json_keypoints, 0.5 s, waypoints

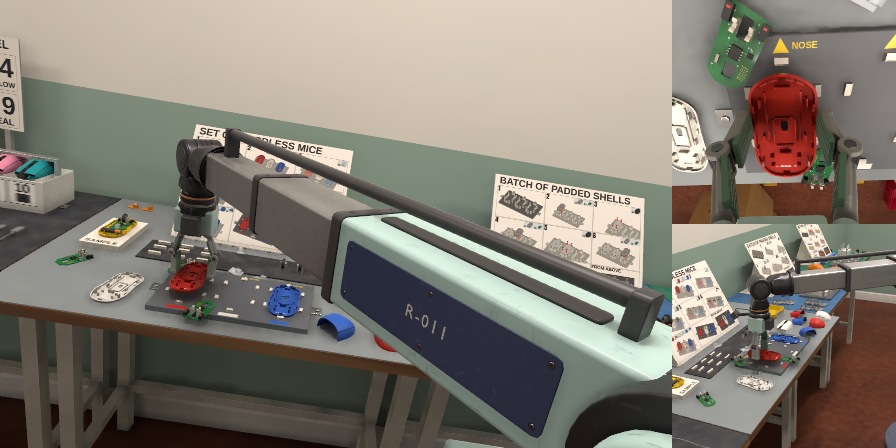R 535 -620 845, 0 0 -100, -100 -1 0, 57. Camera 290 207 1275, -2 -94 -33, -99 -3 16
{"arm": {"points": [535.0, -619.8, 964.9, 573.3, -619.8, 844.8, 496.0, -620.4, 845.0]}}

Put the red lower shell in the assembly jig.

{"arm": {"points": [533.2, -621.1, 946.1, 567.7, -620.3, 826.6, 501.7, -620.9, 825.7]}}
